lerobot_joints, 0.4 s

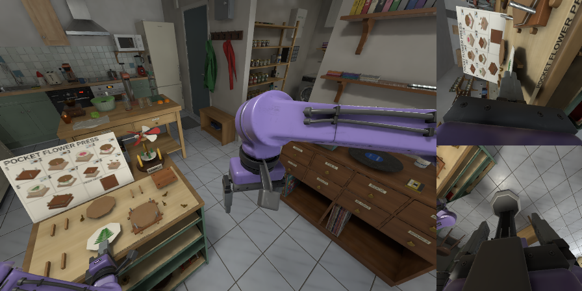R joints 152 41 67 119 -7 -108 102, 340 -114 1227, 0 0 -100, 0 -100 0, 94. L joints 104 50 15 127 -50 120 19, 447 378 904, 85 48 -24, -21 -12 -97, 1. Torso joints 803. Camera 137 -12 1537, 81 -11 -57, -14 -99 0
{"right_j1.pos": 151.7, "right_j2.pos": 41.0, "right_j3.pos": 66.5, "right_j4.pos": 118.9, "right_j5.pos": -7.4, "right_j6.pos": -107.6, "right_j7.pos": 101.7, "right_grip.pos": 100, "left_j1.pos": 103.7, "left_j2.pos": 49.5, "left_j3.pos": 14.8, "left_j4.pos": 127.3, "left_j5.pos": -49.9, "left_j6.pos": 120.3, "left_j7.pos": 18.9, "left_grip.pos": 1, "t1.pos": 802.9}

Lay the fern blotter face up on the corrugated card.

{"right_j1.pos": 151.7, "right_j2.pos": 41.1, "right_j3.pos": 66.5, "right_j4.pos": 118.9, "right_j5.pos": -7.4, "right_j6.pos": -107.6, "right_j7.pos": 101.7, "right_grip.pos": 100, "left_j1.pos": 106.4, "left_j2.pos": 49.3, "left_j3.pos": 15.3, "left_j4.pos": 129.5, "left_j5.pos": -48.6, "left_j6.pos": 121.2, "left_j7.pos": 16.9, "left_grip.pos": 0, "t1.pos": 802.9}
